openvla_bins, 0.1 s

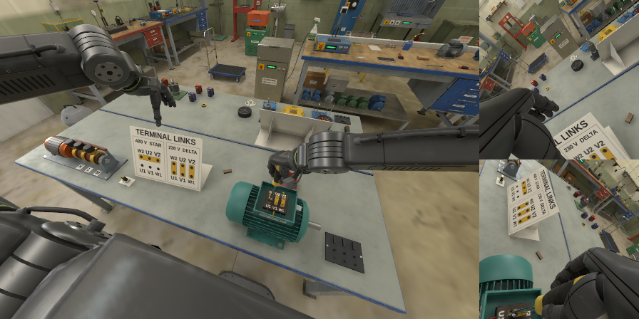R 113 52 483, 5 67 74, -52 -62 59, 21, tips 13 22 105, 17 53 105, 3 59 104, -10 51 101, -23 53 91. L -220 -139 476, 0 65 76, -12 76 -64, 81, tips 13 10 103, 18 -89 104, 3 -90 105, -11 -90 102, -24 -88 86. Base. Camera 802, 0 -64 -77

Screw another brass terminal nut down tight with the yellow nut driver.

128 127 129 127 154 158 20 128 128 128 128 128 128 128 128 128 128 128 128 128 128 128 128 128 128 128 128 128 255 128 128 128 128 128 128 128 128 128 128 128 128 128 128 128 128 128 128
